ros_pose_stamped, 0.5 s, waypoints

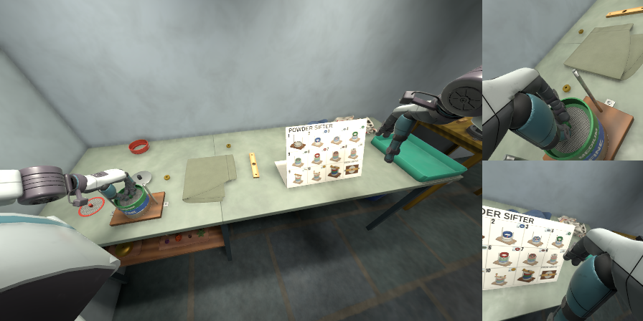R 751 -225 340, 0 0 -100, 100 0 0, 119, tips 21 -14 152, 30 130 154, 6 130 155. L 320 605 114, 4 1 -100, -99 -11 -4, 2, tips 22 -47 153, 29 -73 155, 6 -64 153. Base. Head 25 45. Camera 178 34 670, 65 30 -70, 42 -91 0
right_pose: {position: {x: 0.7513, y: -0.2250, z: 0.3395}, orientation: {x: -0.707, y: -0.707, z: 0.000, w: 0.000}}
right_gripper: {position: 0.1190}
right_thumb: {thumb_x: 0.0213, thumb_y: -0.0136, thumb_z: 0.1519}
right_index: {index_x: 0.0299, index_y: 0.1296, index_z: 0.1536}
right_middle: {middle_x: 0.0058, middle_y: 0.1303, middle_z: 0.1545}
left_pose: {position: {x: 0.3196, y: 0.6046, z: 0.1140}, orientation: {x: -0.745, y: 0.667, z: -0.013, w: 0.019}}
left_gripper: {position: 0.0016}
left_thumb: {thumb_x: 0.0217, thumb_y: -0.0467, thumb_z: 0.1528}
left_index: {index_x: 0.0294, index_y: -0.0733, index_z: 0.1550}
left_middle: {middle_x: 0.0057, middle_y: -0.0640, middle_z: 0.1528}
base: {forward: 0.0000, left: 0.0000, turn_left: 0.000}
head: {pan: 0.429, tilt: 0.778}

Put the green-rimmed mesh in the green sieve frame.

right_pose: {position: {x: 0.7509, y: -0.2258, z: 0.3405}, orientation: {x: -0.707, y: -0.707, z: 0.000, w: 0.000}}
right_thumb: {thumb_x: 0.0212, thumb_y: -0.0135, thumb_z: 0.1519}
left_pose: {position: {x: 0.3196, y: 0.6046, z: 0.1120}, orientation: {x: -0.745, y: 0.667, z: -0.013, w: 0.014}}
left_gripper: {position: 0.0004}
left_thumb: {thumb_x: 0.0222, thumb_y: -0.0502, thumb_z: 0.1518}
left_index: {index_x: 0.0294, index_y: -0.0688, index_z: 0.1535}
left_middle: {middle_x: 0.0057, middle_y: -0.0646, middle_z: 0.1528}
base: {forward: -0.0002, left: 0.0000, turn_left: 0.000}
